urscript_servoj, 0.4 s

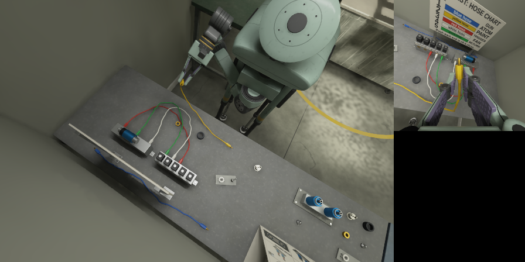R joints 117 100 -23 113 -66 98 -6, 451 -268 362, 73 -15 -67, 17 -90 39, 14. Torso joints 578. Base. Camera 835 -5 968, -34 -15 -93, -54 84 7
servoj([2.0448, 1.7478, -0.3975, 1.9736, -1.1451, 1.7180, -0.1130])
rq_move(225)
set_torso([0.578])
set_base([0.000, 0.000, 0.0000])

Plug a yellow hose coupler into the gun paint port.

servoj([2.0500, 1.7196, -0.6510, 1.9864, -1.2732, 1.7127, -0.1027])
rq_move(255)
set_torso([0.577])
set_base([0.000, 0.000, -0.0002])
